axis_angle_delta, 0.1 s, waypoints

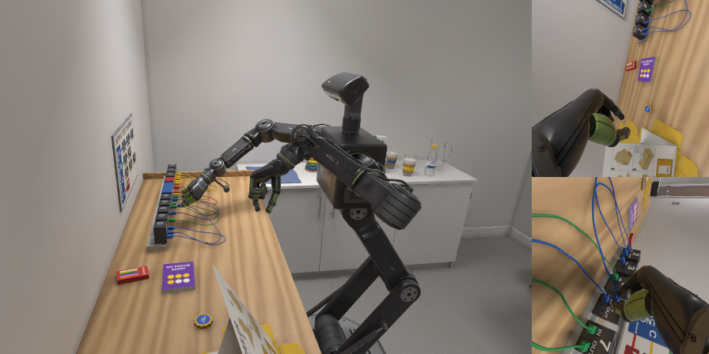R 663 -216 87, 79 -8 -61, 7 100 -5, 1, tips 18 36 124, 16 59 125, 7 45 63, -10 43 56, -22 41 51. L 375 362 335, 13 42 -90, -88 46 9, 8, tips 16 -30 125, 15 -62 126, 6 -43 74, -10 -40 66, -21 -39 59. Base. Camera 480 1313 781, -11 -93 -35, -99 10 3

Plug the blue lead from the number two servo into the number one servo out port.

right position: 0.0 -2.2 -0.4; rotation: -0.19 0.27 0.94 12.6; gripper: 0.0; thumb: -0.1 2.2 -0.9; index: 0.4 -2.4 -1.1; middle: 0.0 0.0 0.0; ring: 0.0 0.0 0.0; little: 0.1 -0.1 0.1
left position: 0.0 0.1 0.0; gripper: 0.8; thumb: 0.0 0.0 0.0; index: 0.1 0.0 0.0; middle: 0.0 0.0 -0.1; ring: 0.0 0.0 0.0; little: 0.0 0.0 0.0
base: 0.0 0.0 0.0
